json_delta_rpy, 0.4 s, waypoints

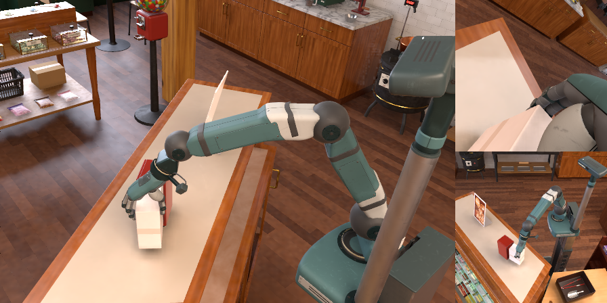R 468 450 1404, 1 -16 -99, 56 82 -13, 58, tips 16 9 124, 21 83 125, 4 82 126. Camera -296 920 2242, 58 -57 -57, -66 -74 7

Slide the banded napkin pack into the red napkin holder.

{"arm": {"position": {"x": 13.2, "y": -10.2, "z": -2.4}, "rotation": {"roll": 0.1, "pitch": -0.2, "yaw": -1.3}, "grip": 0.45, "thumb": {"thumb_x": 2.6, "thumb_y": 38.4, "thumb_z": -8.7}, "index": {"index_x": -0.8, "index_y": -28.6, "index_z": -6.1}, "middle": {"middle_x": 0.1, "middle_y": -15.1, "middle_z": -3.3}}}
